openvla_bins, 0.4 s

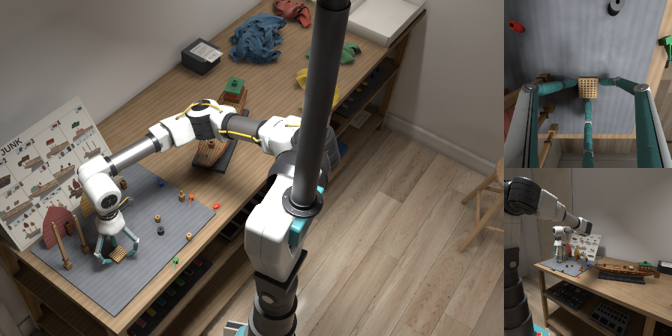R -405 255 1727, -4 65 75, 41 70 -58, 54, tips 0 -33 199, 29 17 200, -29 17 199. Base. Camera 1524, 5 -65 -76

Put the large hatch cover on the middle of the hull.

128 128 129 128 128 128 71 128 130 128 125 126 129 131 126 128 128 128 128
